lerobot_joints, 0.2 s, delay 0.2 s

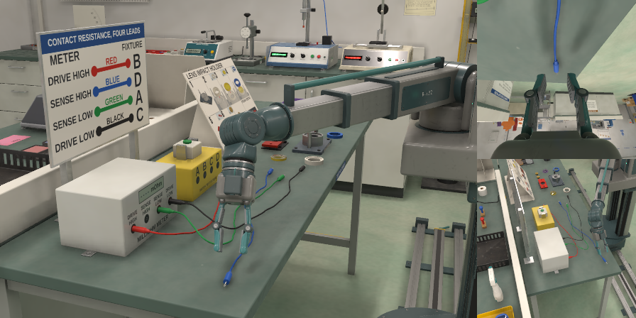R joints -59 89 148 149 22 -66 -46, 419 766 60, -9 51 -86, -99 -17 0, 36. Torso joints 603. Base. Camera 81 1657 530, 33 -90 -30, -94 -34 0
{"j1.pos": -59.1, "j2.pos": 88.6, "j3.pos": 148.2, "j4.pos": 149.4, "j5.pos": 21.5, "j6.pos": -65.6, "j7.pos": -45.5, "grip.pos": 37, "t1.pos": 603.1, "forward.pos": 0.0, "left.pos": 0.0, "turn_left.pos": 0.0}

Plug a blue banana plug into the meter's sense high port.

{"j1.pos": -60.2, "j2.pos": 85.8, "j3.pos": 158.5, "j4.pos": 159.6, "j5.pos": 21.4, "j6.pos": -62.5, "j7.pos": -45.3, "grip.pos": 37, "t1.pos": 603.2, "forward.pos": 0.0, "left.pos": 0.1, "turn_left.pos": 0.0}
